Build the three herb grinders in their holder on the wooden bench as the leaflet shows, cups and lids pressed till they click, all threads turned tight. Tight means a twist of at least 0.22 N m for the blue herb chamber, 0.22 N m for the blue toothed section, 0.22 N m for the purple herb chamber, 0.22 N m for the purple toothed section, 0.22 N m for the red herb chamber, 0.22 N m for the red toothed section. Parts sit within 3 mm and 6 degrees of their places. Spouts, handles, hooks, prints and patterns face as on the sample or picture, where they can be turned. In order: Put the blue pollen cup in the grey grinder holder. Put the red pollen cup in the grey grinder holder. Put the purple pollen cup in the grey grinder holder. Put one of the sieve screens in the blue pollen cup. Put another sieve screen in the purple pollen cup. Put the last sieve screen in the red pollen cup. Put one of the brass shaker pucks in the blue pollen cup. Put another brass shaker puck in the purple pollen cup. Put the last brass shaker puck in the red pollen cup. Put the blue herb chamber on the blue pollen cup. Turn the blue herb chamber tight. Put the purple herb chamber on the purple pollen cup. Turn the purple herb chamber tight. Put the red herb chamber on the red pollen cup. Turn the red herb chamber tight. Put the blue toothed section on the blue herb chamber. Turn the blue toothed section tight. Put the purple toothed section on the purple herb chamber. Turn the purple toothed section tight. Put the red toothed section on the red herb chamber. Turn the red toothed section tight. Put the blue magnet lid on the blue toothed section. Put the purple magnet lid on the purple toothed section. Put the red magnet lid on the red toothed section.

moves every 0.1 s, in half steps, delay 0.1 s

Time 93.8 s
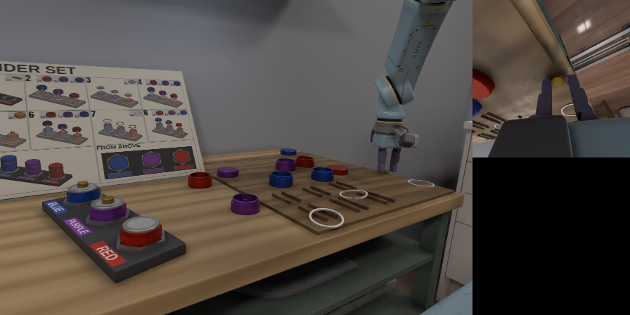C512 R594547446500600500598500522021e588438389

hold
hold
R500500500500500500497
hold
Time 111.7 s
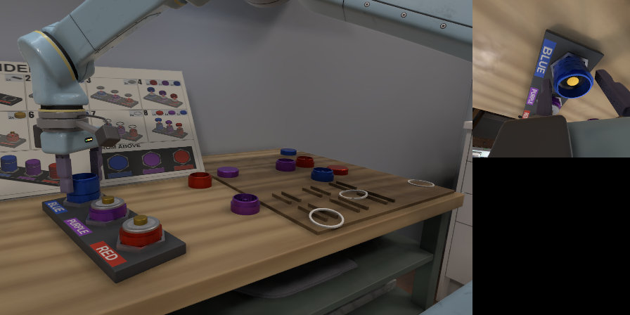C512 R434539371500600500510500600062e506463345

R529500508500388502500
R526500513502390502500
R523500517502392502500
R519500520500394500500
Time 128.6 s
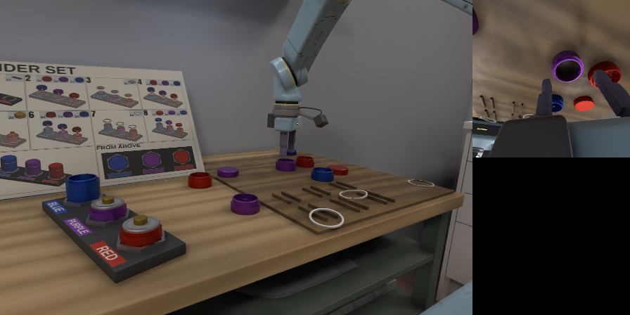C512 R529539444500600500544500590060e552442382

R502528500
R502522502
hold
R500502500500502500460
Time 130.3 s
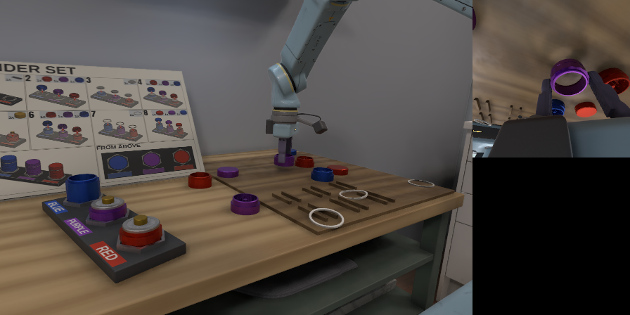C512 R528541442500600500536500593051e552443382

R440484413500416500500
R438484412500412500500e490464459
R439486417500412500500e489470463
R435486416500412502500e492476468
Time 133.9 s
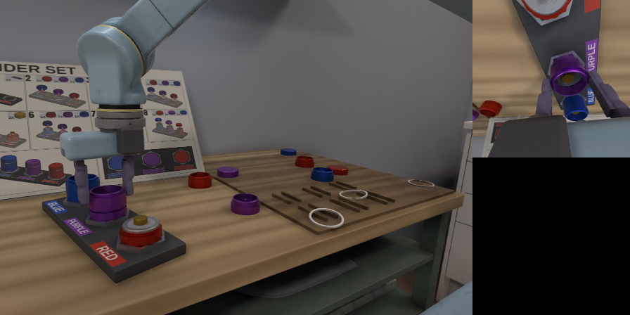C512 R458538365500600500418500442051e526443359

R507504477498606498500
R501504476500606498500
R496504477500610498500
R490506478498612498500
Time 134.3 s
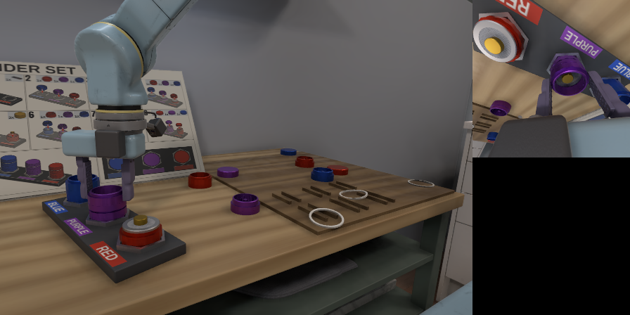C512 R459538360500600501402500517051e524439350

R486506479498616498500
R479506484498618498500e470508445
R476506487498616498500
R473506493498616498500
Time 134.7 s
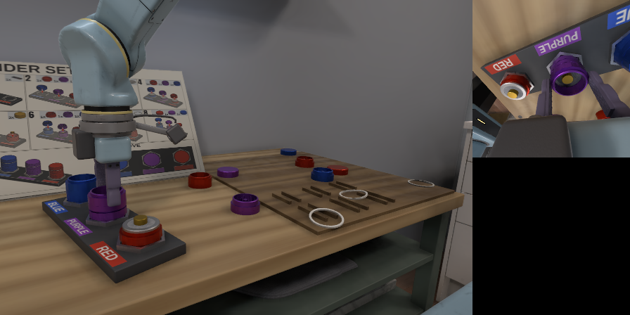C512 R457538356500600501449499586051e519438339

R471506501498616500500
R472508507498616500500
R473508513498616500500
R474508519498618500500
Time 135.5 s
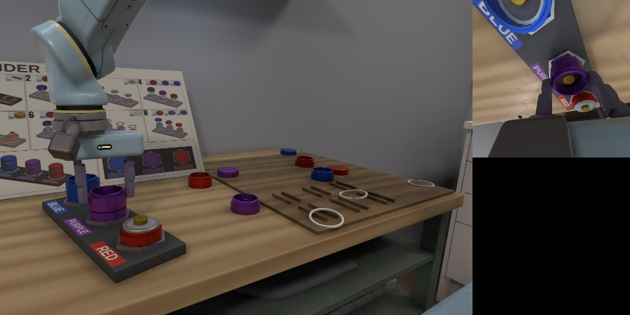C512 R447538358501600500593499537051e508447324

R501508535502616500500
R508508534502616500500e482528476
R514508533502616500500
R519510530502616498500
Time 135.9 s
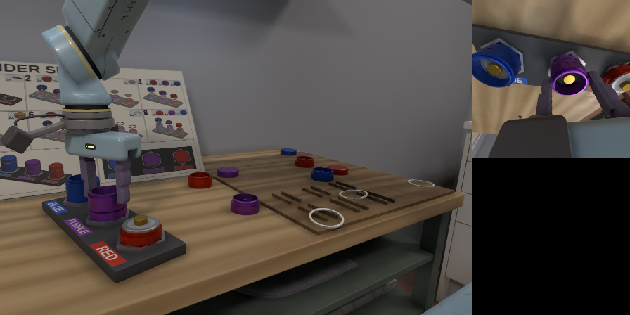C512 R447538363500600499588499452051e504453319

R523510527502614498500
R526508521504614499500
R530508516503616496500
R531508510503616496500
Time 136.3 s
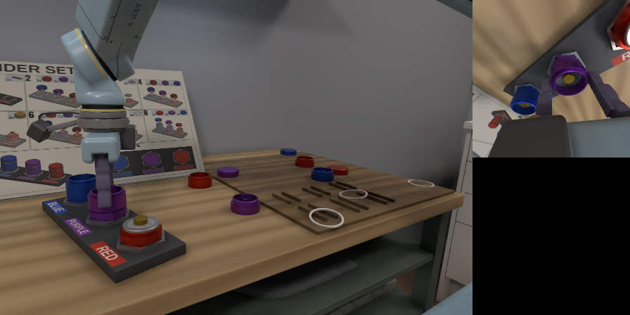C512 R451538367499600499521499402051e502456314

R531508506503618496500
R529508499503616496500
R525508495503618496500e484544448
R522508492503608496500
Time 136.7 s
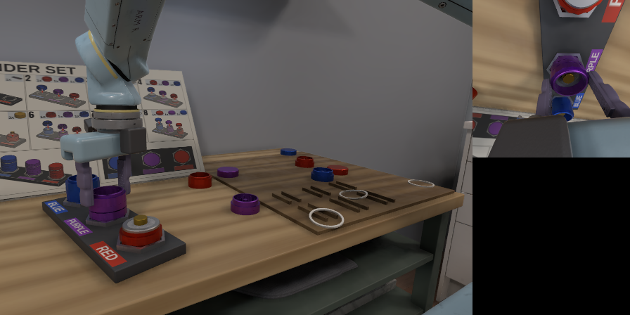C512 R456538366499600499439499420051e500461305

R516508493503588496500
R511508496503562496500
R506508501503530496500
R505508507
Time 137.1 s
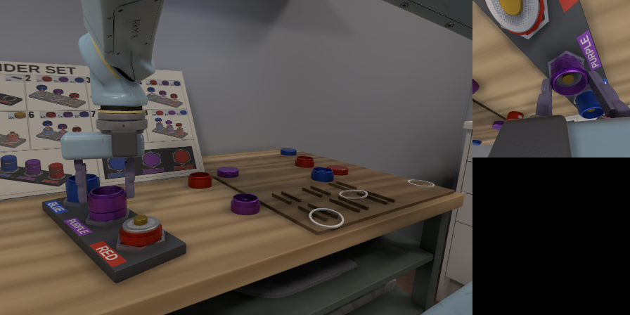C512 R458538363499600499407499464051e498467297

hold
hold
R507504505503502496511
R507502503503498496500
R505500507502476498500
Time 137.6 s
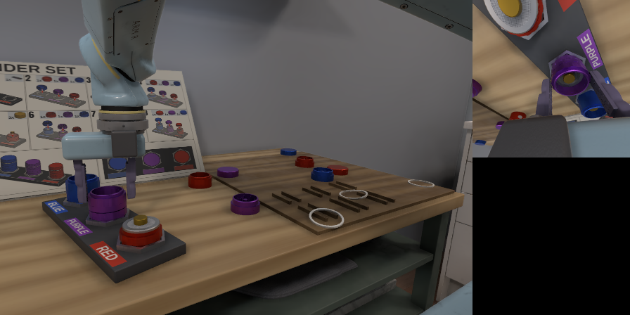C512 R459539363500600500406500465057e498467297

R496500511500446498500
R488500518500416500500
R480500521500396500500
R475500515498388500500
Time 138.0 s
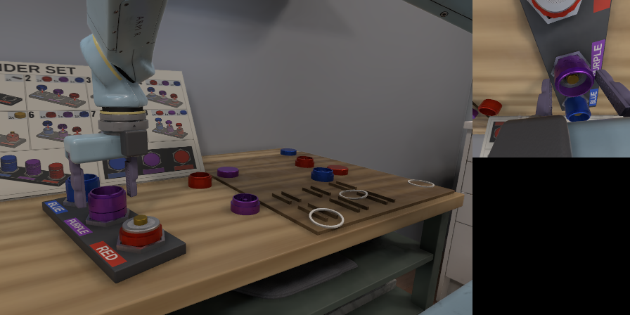C512 R458539366500600500433500425062e499464301

R471502513498386500500
R470500506500384500500
R470500498500384500500
R471500490498384500500e508488532
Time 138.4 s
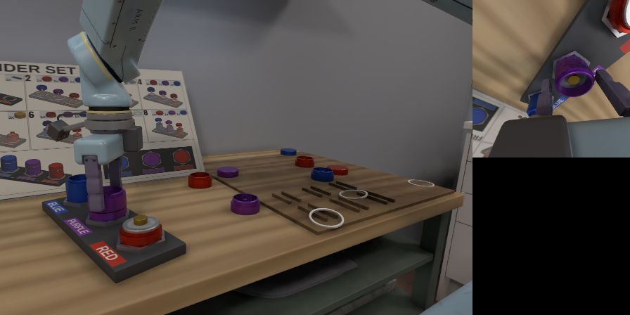C512 R452539368500600501514501401062e501458312

R472502486498386500500e507490528
R477502481500386500500e510486524
R482500476500384502500e508484520
R487500471498384500500e513480519
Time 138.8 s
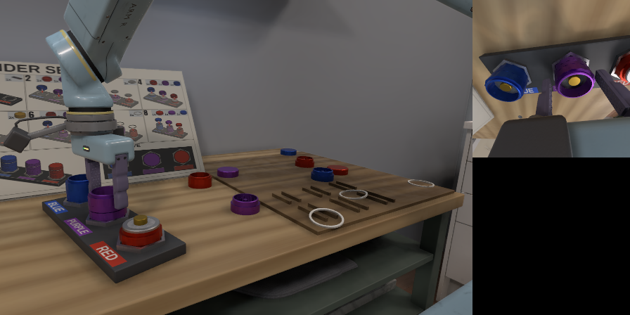C512 R446539365500600501585500447062e503455318

R492500470500386500500e513478519
R499502471500386500500e517476518
R508500469500382500500e519472516
R514500472498384500500e523470519
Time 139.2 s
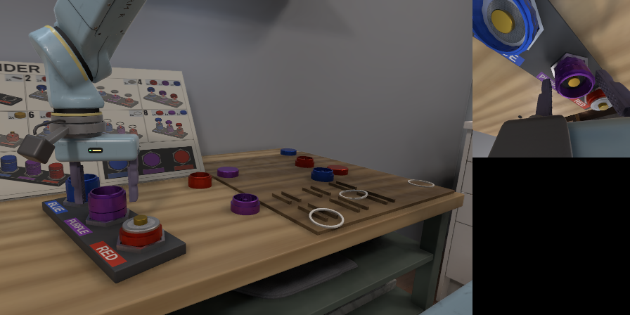C512 R445539359500600500595500530062e506450322

R517500475498388500500e522470521
R519500485500404500500e522474523
R520500494500424500500e519480520
R512500500500458500500
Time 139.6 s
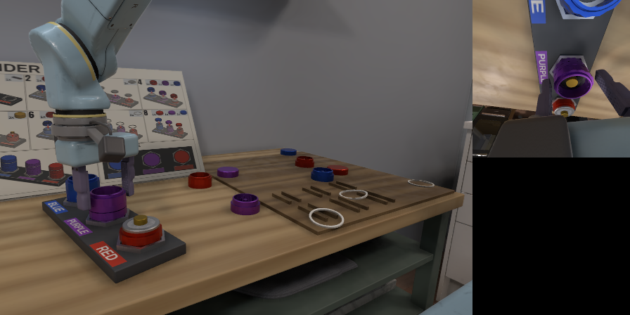C512 R449539355500600500547500588062e510444327

R504500501500486500460
R502500502500500500460
R502500502500502500460
R502500502500502500460
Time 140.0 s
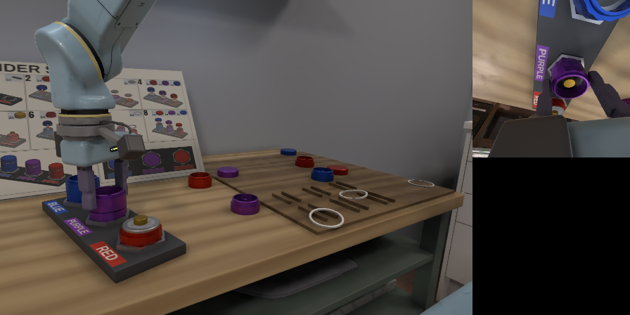C512 R450539355500600500536500593052e512443329

R500500502500502500490
R500500500500500500490
R500500500500500500490
hold
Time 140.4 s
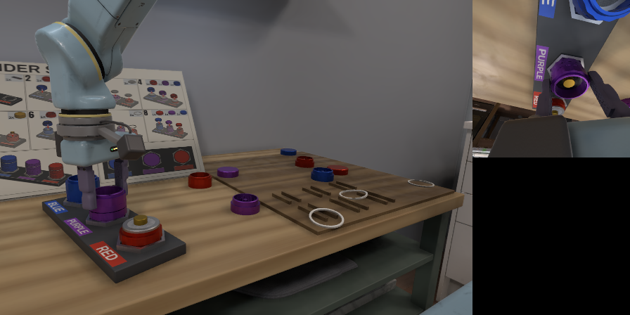C512 R450539355500600500536500593051e512443329

hold
R495500503500526500500
R491502506500554500500
R488502512500582500500
R486502518500600500500
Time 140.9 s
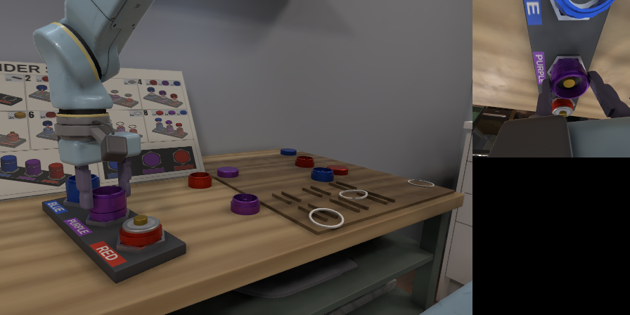C512 R449539356500600500560500580051e511444327

R488502522500608500500
R493502523500610500500
R497502526500610498500
R501502525500610498500
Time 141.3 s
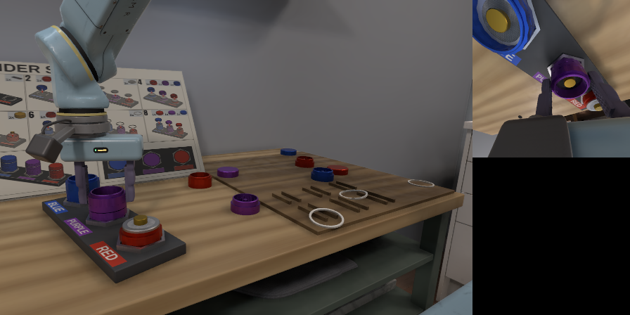C512 R446539360500600500599500512051e507449323

R505502525500610498500
R510502524500610498500e485526475
R514502521500612498500
R519502518500610498500
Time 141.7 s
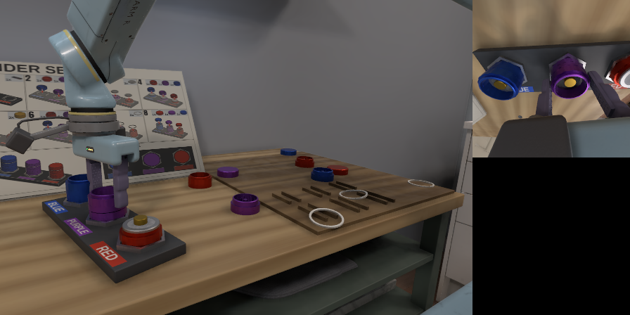C512 R448539365500600500576500435051e503454318

R520502514500610498500
R522502510500610498500
R523502507500612498500
R522502502500610498500
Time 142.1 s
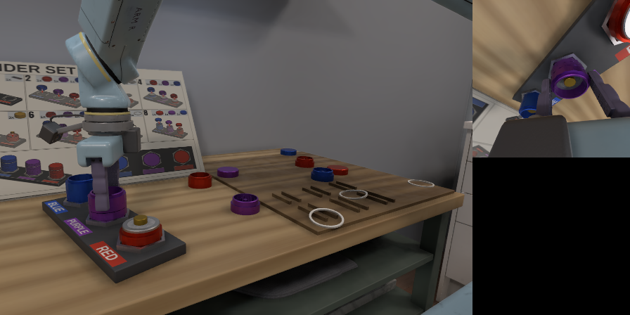C512 R453539367500600500504500400051e501457312

R523502498500612500500e488530457
R519502496502606500500
R513502496502580500500
R508502500502554500500
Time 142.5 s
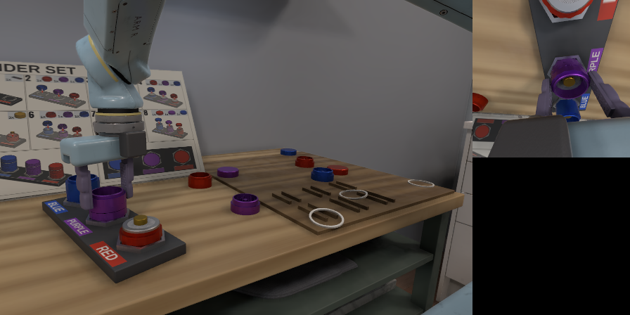C512 R457539365500600500432500426051e499463303

R506502501502542500500
R504502501502538500500
R504502501502538500500
R504502501502538500500
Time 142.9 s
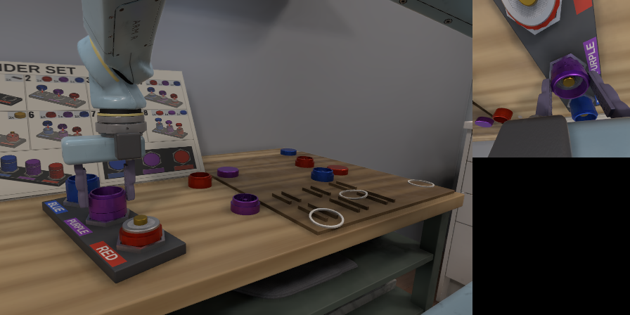C512 R458539363500600499413500450051e498466299

R504502503502532500500
R503502505502526500500
R503502505502524500500
R503502505502524500500
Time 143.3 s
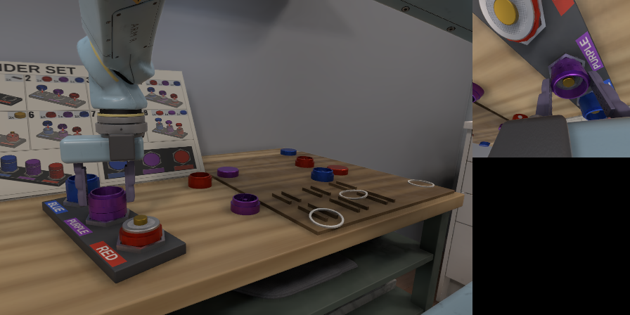C512 R459539362500600499405500470051e498468296

R501502504502524498500e494522491
R501502504502522498500
R503502507502514500500e495520493
hold
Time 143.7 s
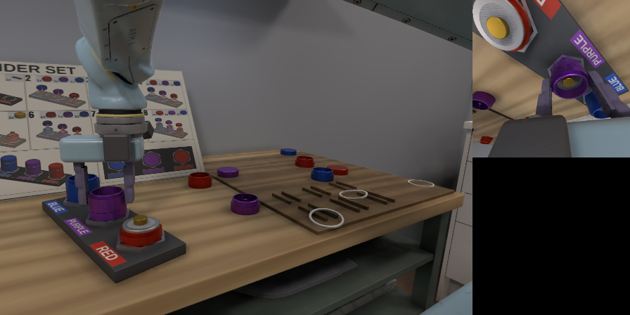C512 R459539361500600499401500485051e497471294

hold
hold
R505502505502502498511
R507502503502498498500e498514489
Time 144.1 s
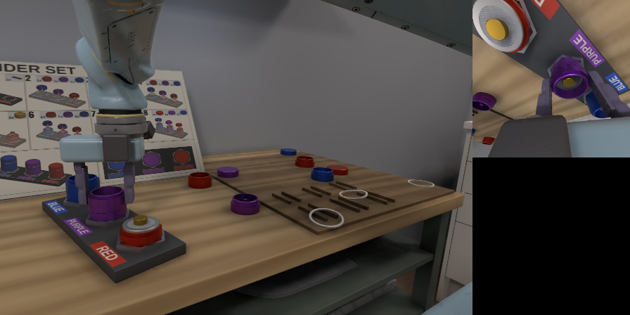C512 R459539361500600499401500486051e497472293

R509502508502476500500e496514497
R500500512500446500500e503482517
R492500521500418500500
R487500524500396500500
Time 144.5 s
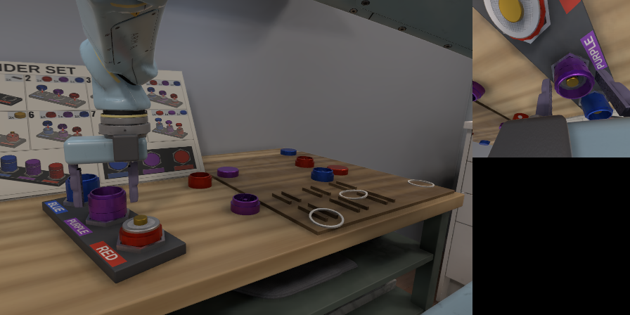C512 R460539363500600500408500460062e497472294

R480500521498386500500
R474498517498384500500
R471500513500386500500
R470500506500386500500
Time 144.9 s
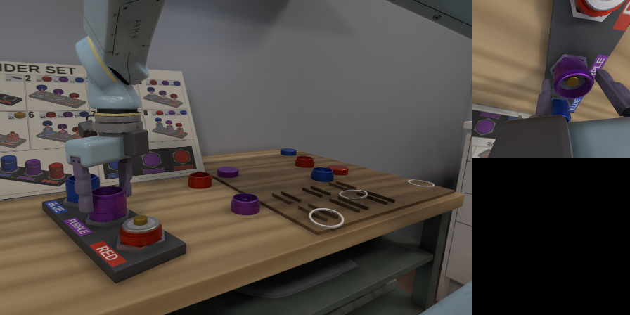C512 R455540367500600500469500405062e499464305

R470500498498384500500
R471500492498384500500e508484534
R472500486500384502500e507486526
R477500481500384502500
